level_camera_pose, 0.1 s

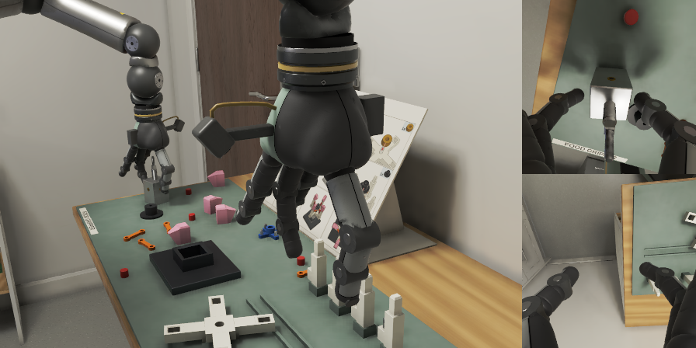R 39 220 423, 0 100 0, -43 0 90, 68, tips 0 -44 145, 23 100 132, 0 42 147, -23 100 132. L -256 422 1214, -1 100 1, 70 1 -71, 56, tips 0 38 145, 23 -103 129, 0 -36 147, -23 -98 133. Base. Camera 479, -1 32 95, 100 4 0
R510555356500600500457500590068t500500500i500500500m500500500r500500500 L436606553499600501570501429056t500500500i500500500m500500500r500500500 B500500500

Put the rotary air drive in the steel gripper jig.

R510555356500600500457500590069i500504496r500504496 L436605553499600501570501429048t500495500m500505500r500495495
